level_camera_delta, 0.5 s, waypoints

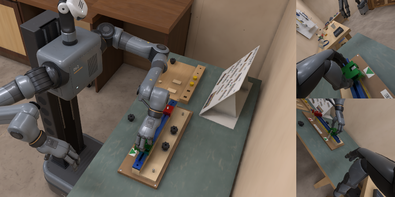R -271 998 664, 0 100 0, 100 0 -9, 96, tips 17 -13 122, 29 106 123, 6 107 125, -18 107 121. L 45 1072 816, 2 100 -2, 43 1 90, 45, tips 17 -15 123, 26 -77 124, 6 -77 124, -14 -43 56. Camera 1179, 4 70 71, 100 -6 0

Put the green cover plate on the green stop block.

R500500500t500500500i500500500m500500500r500500500 L500505500500500500486t501487498i500506499m500508498r500501500
